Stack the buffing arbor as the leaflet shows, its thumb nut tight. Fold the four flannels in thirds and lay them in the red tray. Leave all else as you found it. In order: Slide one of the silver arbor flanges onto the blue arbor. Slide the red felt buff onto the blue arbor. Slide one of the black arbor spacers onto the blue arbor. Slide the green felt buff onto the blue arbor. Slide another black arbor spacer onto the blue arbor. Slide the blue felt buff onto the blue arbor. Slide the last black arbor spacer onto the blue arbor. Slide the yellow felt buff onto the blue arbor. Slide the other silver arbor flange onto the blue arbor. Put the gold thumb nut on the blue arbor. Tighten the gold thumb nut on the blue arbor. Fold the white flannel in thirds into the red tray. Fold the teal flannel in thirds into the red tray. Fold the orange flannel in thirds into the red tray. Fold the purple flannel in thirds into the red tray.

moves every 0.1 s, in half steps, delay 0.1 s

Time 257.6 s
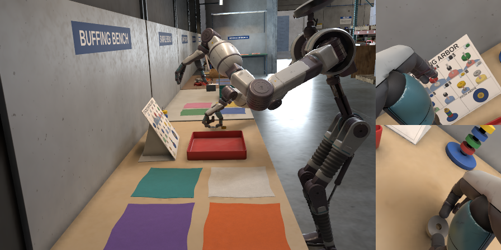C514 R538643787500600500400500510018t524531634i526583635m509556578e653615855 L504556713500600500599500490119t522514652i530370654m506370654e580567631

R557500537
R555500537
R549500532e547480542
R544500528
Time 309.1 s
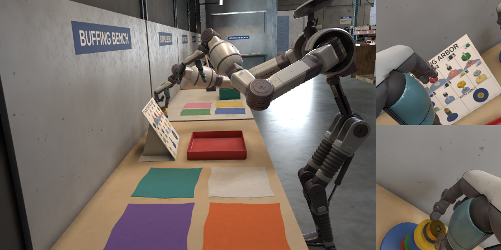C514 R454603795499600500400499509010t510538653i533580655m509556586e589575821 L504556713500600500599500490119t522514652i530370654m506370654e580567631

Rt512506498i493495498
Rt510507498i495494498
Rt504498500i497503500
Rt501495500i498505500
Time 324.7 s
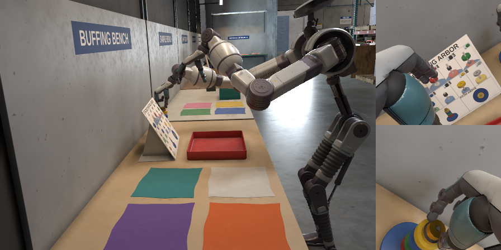C514 R454604795499600500400499509004t505542653i539576655m509556586e589575821 L504556713500600500599500490119t522514652i530370654m506370654e580567631

Rt506504500
Rt504505499i498495499
Rt500501499i501499499
Rt496497500i503503500
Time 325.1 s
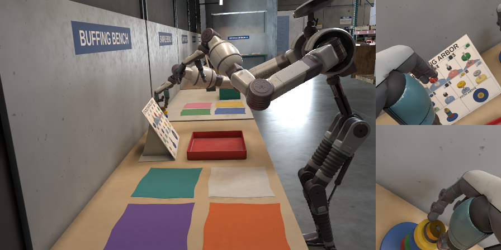C514 R454603795499600500400499509005t505542653i539577655m509556586e589575821 L504556713500600500599500490119t522514652i530370654m506370654e580567631

Rt497496500i503505500
Rt502493500i497507500
Rt511492500i490508500
Rt516492500i485507500
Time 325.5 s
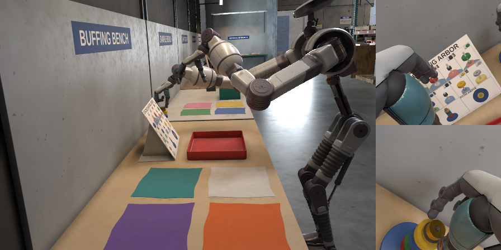C514 R454603795499600500400499509013t504536653i539583655m509556586e589575821 L504556713500600500599500490119t522514652i530370654m506370654e580567631

Rt501500500i499500500
Rt499500500i499499500m500500502
Rt507497500i494500500m500499506
Ri491502500
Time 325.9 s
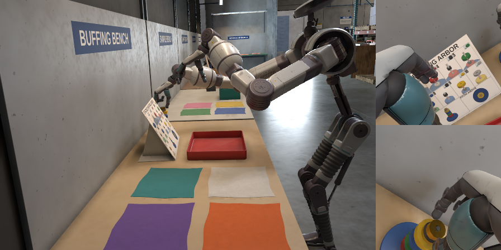C514 R454603795499600500400499509018t511533653i531586655m509555588e589575821 L504556713500600500599500490119t522514652i530370654m506370654e580567631

Rm500499504
Rt502506500i497498500
Ri499495500
Rt500506500i500494500
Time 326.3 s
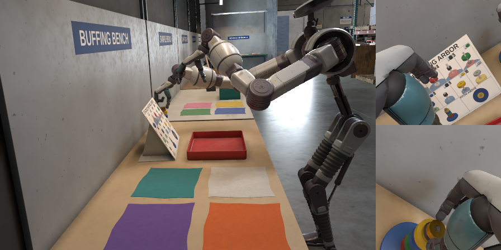C514 R454603795499600500400499509018t521532654i523587655m509554593e589575821 L504556713500600500599500490119t522514652i530370654m506370654e580567631

Rt500500499i500494500
Rt500504499i500497499
Rt501508498i501494498m500500497
Rt501509498i501493498m500499496
hold
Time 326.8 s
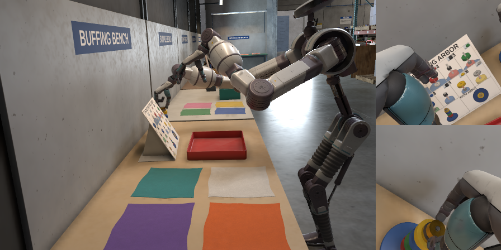C514 R454604795500600500400500509014t521534653i523584655m509554591e589575821 L504556713500600500599500490119t522514652i530370654m506370654e580567631

Rm500500496
Rt501507499m500500496
Rm500500496
Rm500500496
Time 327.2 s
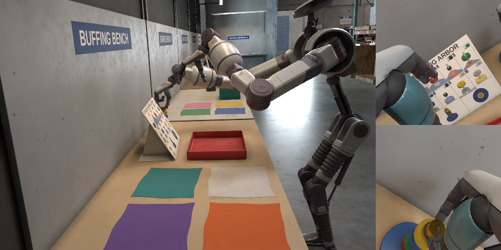C514 R454604795499600500400499509014t521535653i523584655m509554587e589575821 L504556713500600500599500490119t522514652i530370654m506370654e580567631

hold
Rm500500496
hold
hold
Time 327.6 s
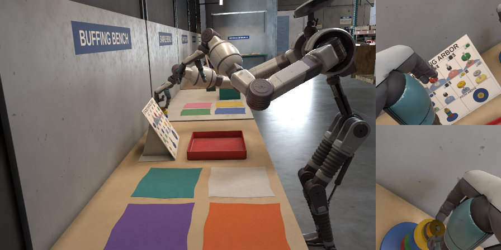C514 R454603795500600500400500509014t521535653i523584655m509554581e589575821 L504556713500600500599500490119t522514652i530370654m506370654e580567631

Rm500501498
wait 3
Rt501506499i501494499m500500501
Rt500498500i500502500m500500502
Rt499495500i500505500m500500503
Rt494497500i506503500m500500504
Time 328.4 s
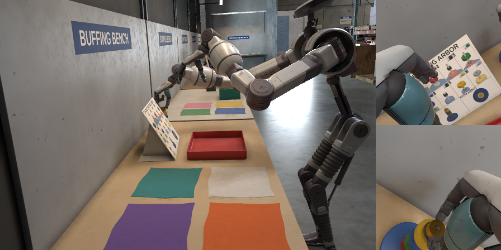C514 R454603795500600500400500509018t521532653i523586655m509555581e589575821 L504556713500600500599500490119t522514652i530370654m506370654e580567631

Rt486501500i513499500
Rt482507500i518493500m500500503
Rt484510500i515491500
Rt493510499i507491499m500500502
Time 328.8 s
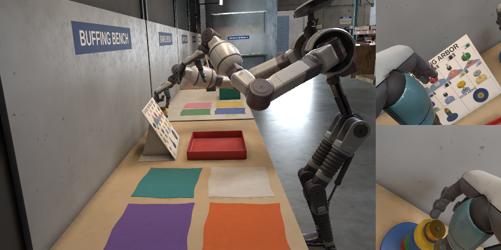C514 R454603795499600500400499509012t502536654i542581655m509555585e589575821 L504556713500600500599500490119t522514652i530370654m506370654e580567631

Rt502510500i499491499
Rt507510500i494490499
Rt508506500i495493499m500500501
Rt507504500i496496499
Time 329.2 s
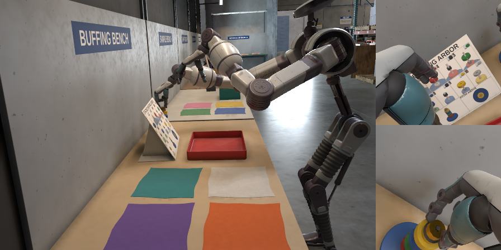C514 R454603795499600500400499509000t503544654i540574655m509555586e589575821 L504556713500600500599500490119t522514652i530370654m506370654e580567631

Rt508503500i495497498
Rt510502500i494498498m500500501
Rt511502499i493498498
Rt512503498i492497498
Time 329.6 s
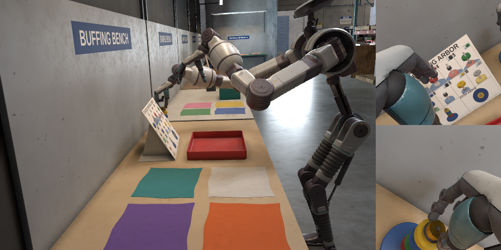C514 R454604795499600500400499509007t507540654i536579655m509555587e589575821 L504556713500600500599500490119t522514652i530370654m506370654e580567631

Rt513504498i492496498
Rt513505498i492495498
Rt511507498i493494498
Rt506499500i495501500
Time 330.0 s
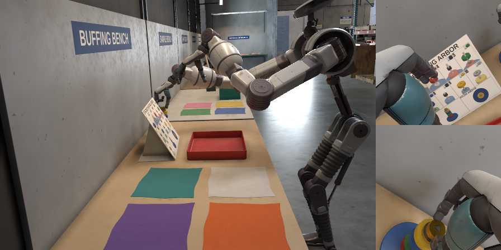C514 R454604795499600500400499509014t518535653i525583655m509555587e589575821 L504556713500600500599500490119t522514652i530370654m506370654e580567631

Rt503497500i498503500
Rt501496500i500505500
Rt497497500i503504500
Rt489500500i510500500
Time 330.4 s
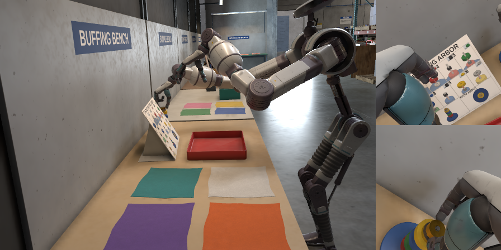C514 R454603795499600500400499509020t520531653i524588655m509555587e589575821 L504556713500600500599500490119t522514652i530370654m506370654e580567631

Rt482506500i516494500
Rt482510500i517490500
Rt489510500i510491500
Rt499510499i502491499
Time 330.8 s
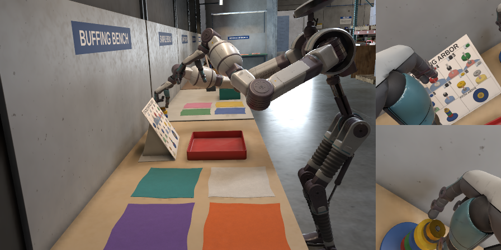C514 R454603795499600500400499509008t500538654i543579655m509555587e589575821 L504556713500600500599500490119t522514652i530370654m506370654e580567631

Rt506510500i496491499
Rt508510500i494491498
Rt508505501i495495499
Rt508504500i495496498
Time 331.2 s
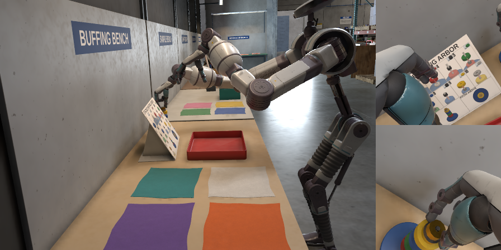C514 R454603795499600500400499509002t502543654i540575655m509555587e589575821 L504556713500600500599500490119t522514652i530370654m506370654e580567631

Rt510503499i495497498
Rt511503499i493497498
Rt512503499i492497498
Rt512504498i491496498
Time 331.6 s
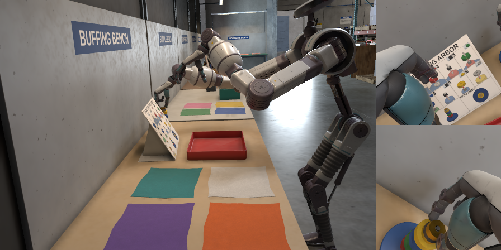C514 R454604795499600500400499509009t509539654i534580655m509555588e589575821 L504556713500600500599500490119t522514652i530370654m506370654e580567631

Rt512505498i492495498
Rt511506498i493494498
Rt509507498
Rt504498500i497502500
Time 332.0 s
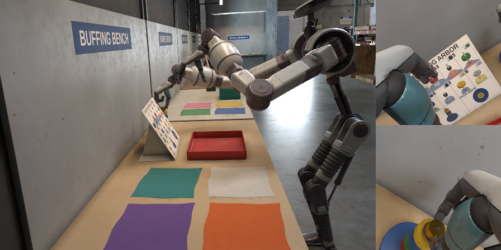C514 R454604795499600500400499509014t519535654i524583655m509555588e589575821 L504556713500600500599500490119t522514652i530370654m506370654e580567631

Rt502495500i499505500
Rt500496500i501505500
Rt493498500i507502500
Rt485503500i514497500
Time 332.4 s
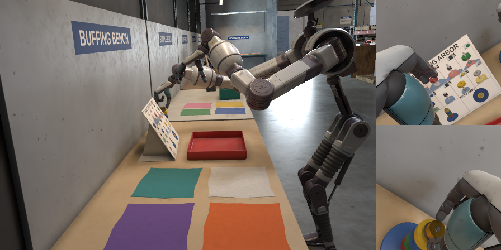C514 R454603795499600500400499509020t520531654i524587655m509555588e589575821 L505556713500600500600500490119t522514652i530370654m506370654e580567631

Rt481509500i517492500
Rt486511499i513490500
Rt495510499i505491500
Rt503510500i498491499
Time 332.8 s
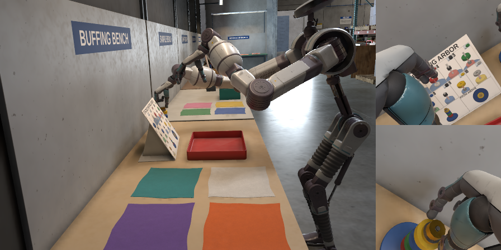C514 R454603795499600500400499509007t500539653i543579655m509555588e589575821 L504556713500600500599500490119t522514652i530370654m506370654e580567631

Rt507509500i495491498
Rt508506500
Rt508504500i496496499
Rt508503500i494497499
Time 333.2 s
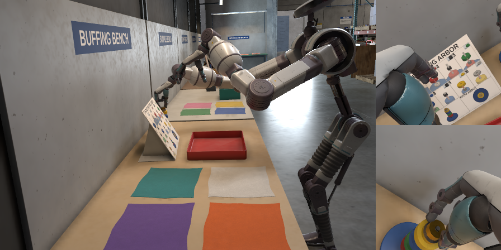C514 R454603795500600500400499509001t503544654i541575655m509555588e589575821 L504556713500600500599500490119t522514652i530370654m506370654e580567631

Rt510502499i493497498
Rt511503499i492497498
Rt513503499i492497498
Rt513505498i491496498
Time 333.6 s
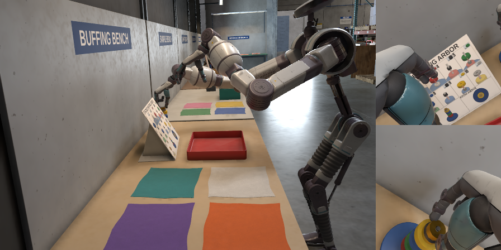C514 R454604795499600500400499509010t510537654i532581655m509555588e589575821 L504556713500600500599500490119t522514652i530370654m506370654e580567631

R500500500t513506498i493495498
Rt510507498i494493498
Rt505499500i496501500
Rt502497500i498504500
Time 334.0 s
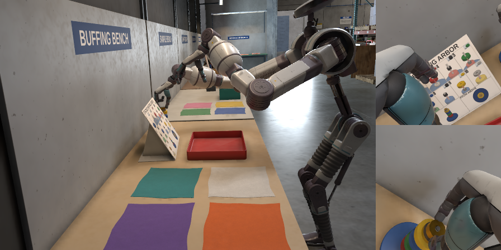C514 R454604795499600500400499509015t520534654i523583655m509555587e589575821 L504556713500600500599500490119t522514652i530370654m506370654e580567631

Rt501496500i500505500
Rt496497500i505503500
Rt488501500i512499500
Rt482507500i517494500
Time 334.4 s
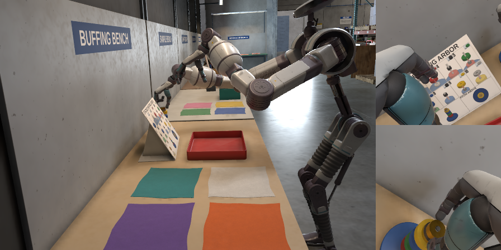C514 R454604795499600500400499509020t518530654i526588655m509555588e589575821 L504556713500600500599500490119t522514652i530370654m506370654e580567631

Rt483511499i516490500
Rt491510499i508491499
Rt500510500i500491499
Rt506509500i495491498
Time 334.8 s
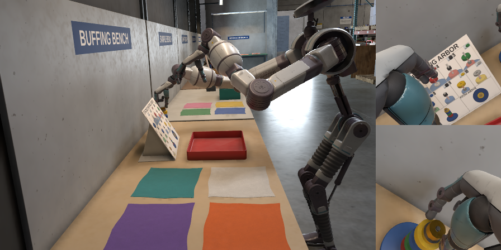C514 R454604795499600500400499509003t500542653i543576654m509555588e589575821 L504556713500600500599500490119t522514652i530370654m506370654e580567631

Rt508509500i495492499
Rt508505500i496495499
Rt508504500i495496499
Rt510503500i494497498
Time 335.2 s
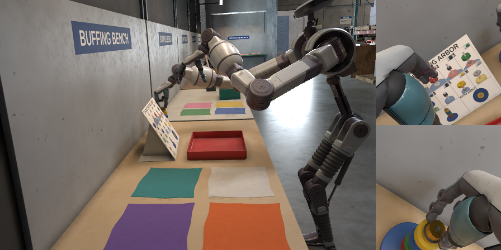C514 R454603795499600500400499509002t503543653i540575655m509555588e589575821 L504556713500600500599500490119t522514652i530370654m506370654e580567631

Rt511503499i492497498
Rt513503499i492497498
Rt513504498i491496498
Rt513505498i492495498
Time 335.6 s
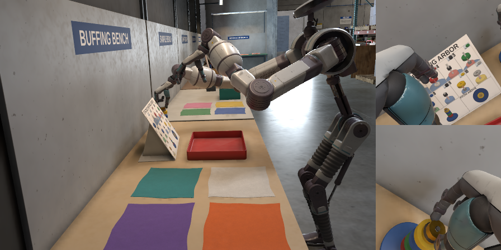C514 R454604795499600500400499509010t511537654i532581655m509555588e589575821 L504556713500600500599500490119t522514652i530370654m506370654e580567631

Rt511507498i493494498
hold
Rt503498500i498503500
Rt502495499i500506500
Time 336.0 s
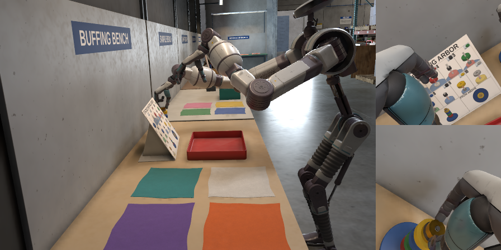C514 R454604795499600500400499509015t520534654i523583655m509555587e589575821 L504556713500600500599500490119t522514652i530370654m506370654e580567631

Rt499496500i502505500
Rt491499500i508502500
Rt483505500i515496500
Rt481510500i517491500
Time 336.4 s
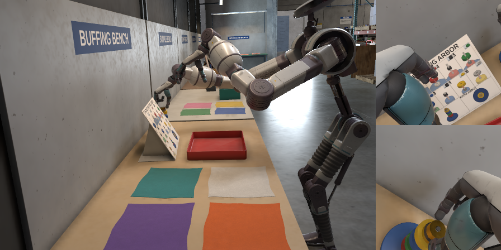C514 R454604795499600500400499509020t515531654i529588655m509555587e589575821 L504556713500600500600500490119t522514652i530370654m506370654e580567631

Rt487510500i512490500
Rt497510500i504491500
Rt505510500i497491499
Rt508510500i494491498
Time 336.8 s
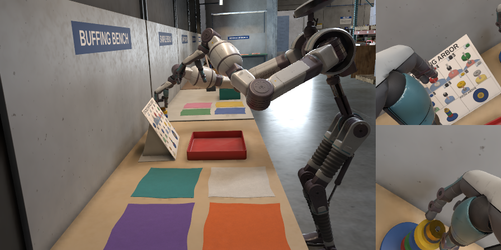C514 R454604795499600500400499509005t500541653i543576655m509555587e589575821 L504556713500600500599500490119t522514652i530370654m506370654e580567631

Rt508507500i495495498
Rt508505500
Rt509503499i495497498
Rt511503499i494497498
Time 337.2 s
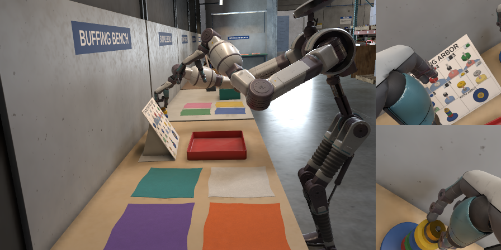C514 R454604795499600500400499509002t504542654i539575655m509555588e589575821 L504556713500600500599500490119t522514652i530370654m506370654e580567631

Rt512503499i492498499
Rt513504499i492497499
Rt513505498i491496498
Rt512507498i492495498
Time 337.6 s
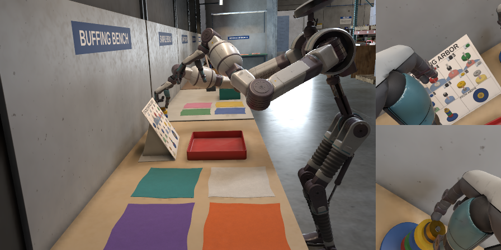C514 R454604795499600500400499509012t514536654i529582655m509555588e589575821 L504556713500600500599500490119t522514652i530370654m506370654e580567631

Rt510508498
R500500500t505499500i497502500
Rt502496500i499505500
Ri500505500
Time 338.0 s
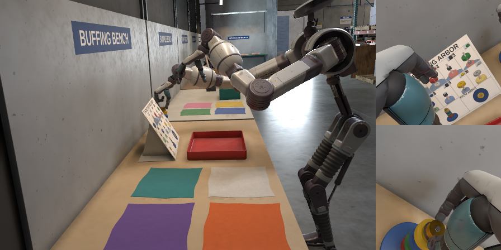C514 R454604795499600500400499509016t521533654i523584655m509555588e589575821 L504556713500600500599500490119t522514652i530370654m506370654e580567631

Rt494498500i505503500
Rt486502500i513498500
Rt481508500i517492500
Rt484510499i515490500
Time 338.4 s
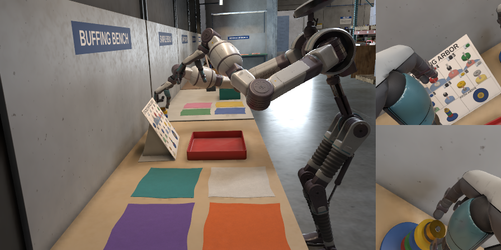C514 R454604795499600500400499509019t511532654i533587655m509555588e589575821 L504556713500600500599500490119t522514652i530370654m506370654e580567631

Rt493510499i507491500
Rt502510500i499491499
Rt507510500i494491498
Rt509506500
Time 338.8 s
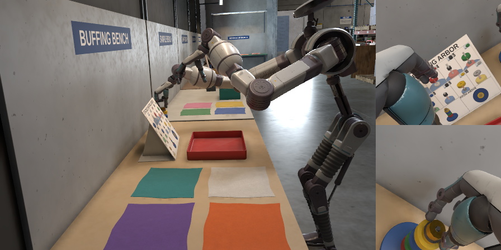C514 R454604795499600500400499509002t502543654i541575655m509555587e589575821 L504556713500600500599500490119t522514652i530370654m506370654e580567631

hold
Rt509504500i496496499
Rt510503499i494497498
Rt511503499i492497498
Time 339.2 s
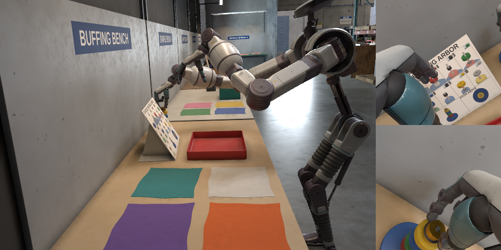C514 R454604795499600500400499509005t505541654i538577655m509555588e589575821 L504556713500600500599500490119t522514652i530370654m506370654e580567631

Rt512503499i491497498
Rt512504498i491496498
Rt512506498i492495498
Rt511507498i494494498
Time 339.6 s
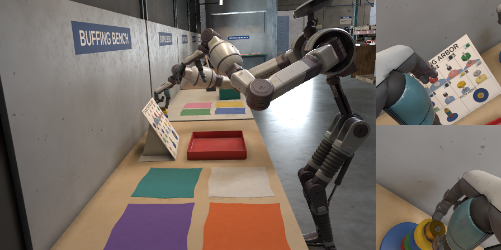C514 R454604795499600500400499509012t514536654i528582655m509555588e589575821 L504556713500600500599500490119t522514652i530370654m506370654e580567631

Rt506499500i496502500
Rt503497500i498504500
Rt501496500i500505500
Rt497497500i503504500
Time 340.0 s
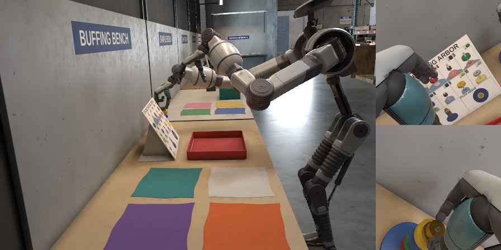C514 R454604795499600500400499509018t521532654i523586655m509555588e589575821 L504556713500600500600500490119t522514652i530370654m506370654e580567631

Rt489500500i510500500
Rt483506500i516495500
Rt482510499i517490500
Rt489510499i510490500
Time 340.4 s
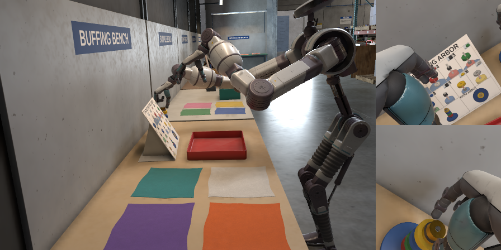C514 R454604795499600500400499509013t504535654i540583655m509555588e589575821 L504556713500600500599500490119t522514652i530370654m506370654e580567631

Rt499510499i502491499
Rt506510500i496491498
Rt508509500i495492498
Rt508505501i496495499
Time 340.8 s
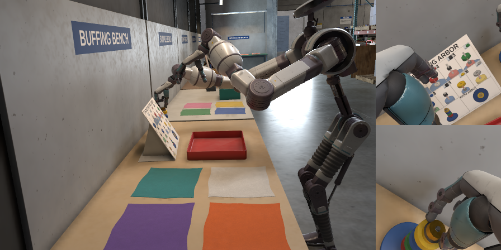C514 R454604795499600500400499509000t502544653i541574654m509555588e589575821 L504556713500600500599500490119t522514652i530370654m506370654e580567631

Rt508504500i495496499
Rt509503500i494497499
Rt511502499i493498498
Rt513502499i492498498
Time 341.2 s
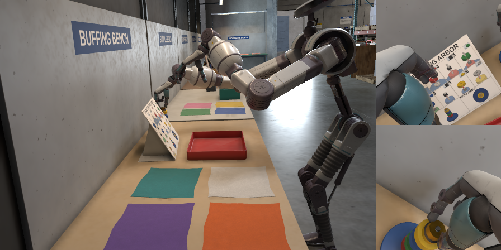C514 R454604795499600500400499509004t504541653i537577655m509555588e589575821 L504556713500600500599500490119t522514652i530370654m506370654e580567631

Rt514503499i492497498
Rt514505498i492496498
Rt512507498i493494498
R500500500t509508498i495493498
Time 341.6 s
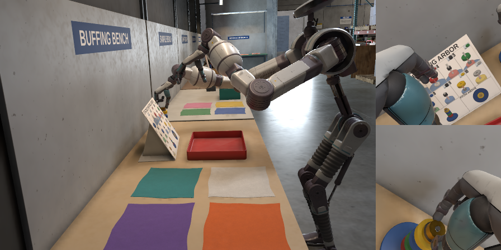C514 R454604795499600500400499509014t518535654i526583655m509555588e589575821 L504556713500600500599500490119t522514652i530370654m506370654e580567631

Rt504498500i497502500
Rt502496500i499505500
Rt499496500i501505500
Rt493499500i507502500
